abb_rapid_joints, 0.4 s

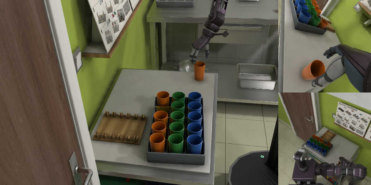R joints 70 95 -121 125 5 -27 77, 310 -343 128, 0 0 -100, 99 12 0, 73, tips 13 -4 105, 20 82 105, 5 82 105, -8 34 56, -18 33 50. Torso joints 850. Base. Camera 1116 811 934, -31 -76 -58, -90 42 -7
MoveAbsJ [69.6,95.4,-120.6,125.1,5.3,-26.6,76.8], vmax, fine, tool0;
g_MoveTo 73.2;
Set_thumb [12.6,-3.5,104.7];
Set_index [19.7,82.2,105.1];
Set_middle [5.0,82.3,105.5];
Set_ring [-8.3,33.7,55.6];
Set_little [-18.1,32.7,49.8];
Set_torso [849.6];
Set_base [0.0,0.0,0.0];

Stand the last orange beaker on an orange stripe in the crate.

MoveAbsJ [69.5,94.7,-122.1,123.7,1.9,-25.3,79.9], vmax, fine, tool0;
g_MoveTo 73.6;
Set_thumb [12.2,-3.2,104.7];
Set_index [19.8,82.4,105.1];
Set_middle [4.9,82.5,105.5];
Set_ring [-8.3,33.7,55.8];
Set_little [-17.9,32.7,49.8];
Set_base [0.1,-0.1,0.0];
